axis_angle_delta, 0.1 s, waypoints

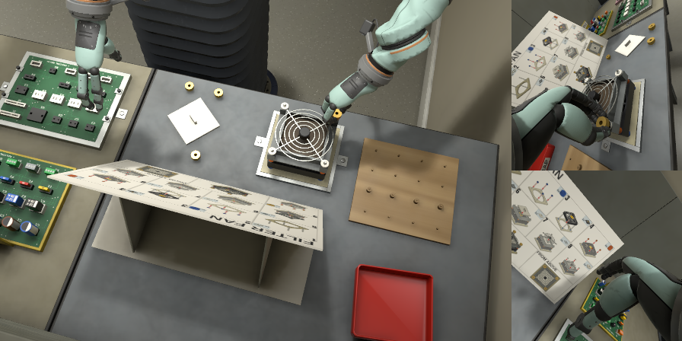R 461 15 245, 0 0 -100, 100 0 0, 81, tips 13 -10 103, 18 89 104, 3 90 105. L 338 407 99, -2 1 -100, -75 66 2, 13, tips 12 -27 104, 21 -51 105, 5 -52 105. Base. Camera 842 374 933, -38 -10 -92, -25 97 0

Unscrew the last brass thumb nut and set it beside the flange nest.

right position: 0.1 0.0 0.0; rotation: 0.64 -0.76 -0.10 0.1
left position: 0.0 -0.3 -0.1; rotation: -0.02 -0.01 1.00 23.7; gripper: 0.1; thumb: 0.2 -1.3 -0.5; index: -0.1 0.7 -0.2; middle: 0.0 0.6 -0.2
base: 0.1 -0.1 0.0
